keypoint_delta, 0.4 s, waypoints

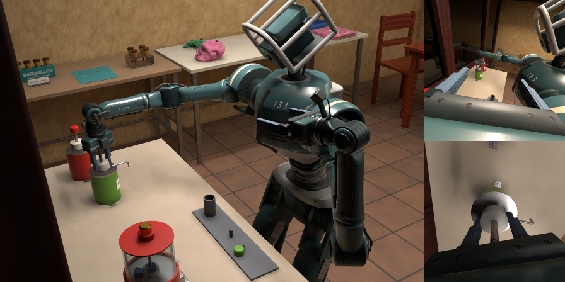R -453 799 1464, 1 100 0, 59 0 81, 53. L 143 451 1027, -66 7 75, 75 8 66, 110. Base. Camera 1751, -2 44 90, 100 5 0

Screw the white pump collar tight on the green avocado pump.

R499501500495500510503500491 L499500500500500501500500501 B500500500
